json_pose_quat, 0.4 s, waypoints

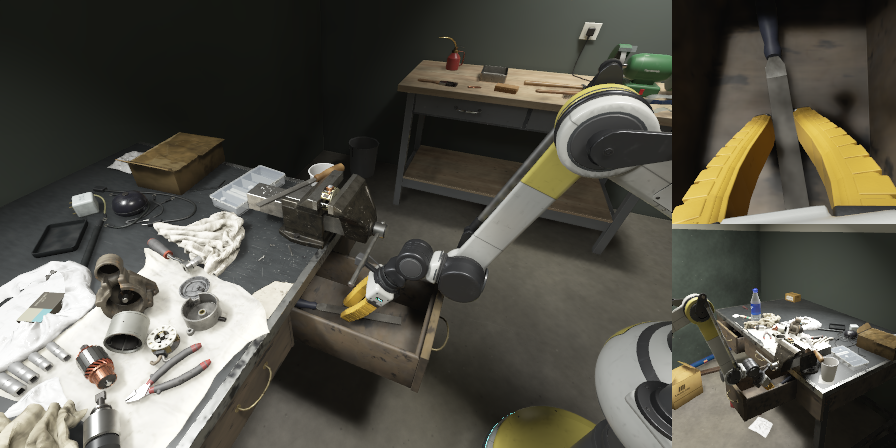R 381 590 668, 18 53 -83, 95 -32 0, 21. Camera -146 696 1390, 77 -11 -62, -15 -99 0
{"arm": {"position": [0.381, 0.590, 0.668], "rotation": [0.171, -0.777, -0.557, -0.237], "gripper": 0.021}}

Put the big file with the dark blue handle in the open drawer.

{"arm": {"position": [0.382, 0.591, 0.659], "rotation": [0.170, -0.778, -0.557, -0.236], "gripper": 0.006}}
